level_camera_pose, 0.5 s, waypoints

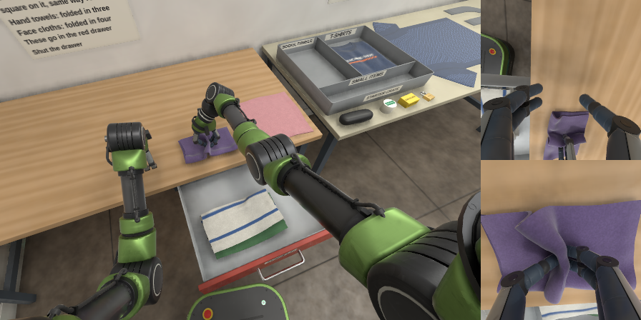R -134 732 593, 0 100 1, 93 0 37, 4, tips 0 -10 142, 12 12 145, -12 12 145. L -317 638 459, -5 99 13, -40 -14 90, 56, tips 0 37 146, 12 -36 147, -12 -36 146. Base. Head -10 55. Camera 1552, 0 82 57, 100 0 0
R466683398500600501593500537004t500500500i500500500m500500500 L421660365495599513460486590056t500500500i500500500m500500500 B500500500 E500500

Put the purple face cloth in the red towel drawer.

R474654394495599511599503512000t500517492i500484493m500484493 E500501
